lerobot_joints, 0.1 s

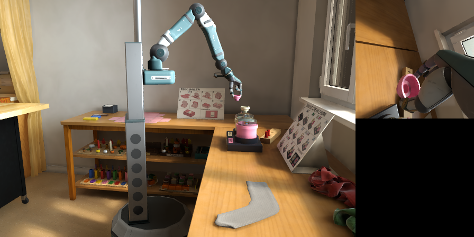R joints -3 37 121 -17 -19, 579 35 1025, 7 -19 -98, 95 32 0, 31, tips 15 15 124, 15 77 125, 6 45 62. Torso joints 816. Base. Camera -99 -1735 1224, 15 97 -19, 99 -16 -1
{"j1.pos": -3.5, "j2.pos": 37.3, "j3.pos": 120.8, "j4.pos": -16.9, "j5.pos": -19.3, "grip.pos": 32, "thumb_x.pos": 14.6, "thumb_y.pos": 15.3, "thumb_z.pos": 124.0, "index_x.pos": 15.0, "index_y.pos": 77.0, "index_z.pos": 125.2, "middle_x.pos": 6.2, "middle_y.pos": 44.6, "middle_z.pos": 62.4, "t1.pos": 815.6, "forward.pos": 0.0, "left.pos": 0.0, "turn_left.pos": 0.0}

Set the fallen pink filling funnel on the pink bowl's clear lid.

{"j1.pos": -3.6, "j2.pos": 37.2, "j3.pos": 121.0, "j4.pos": -17.0, "j5.pos": -19.2, "grip.pos": 16, "thumb_x.pos": 15.2, "thumb_y.pos": 31.2, "thumb_z.pos": 121.3, "index_x.pos": 16.7, "index_y.pos": 60.4, "index_z.pos": 122.2, "middle_x.pos": 6.2, "middle_y.pos": 44.7, "middle_z.pos": 62.3, "t1.pos": 815.6, "forward.pos": 10.1, "left.pos": -0.1, "turn_left.pos": -1.5}
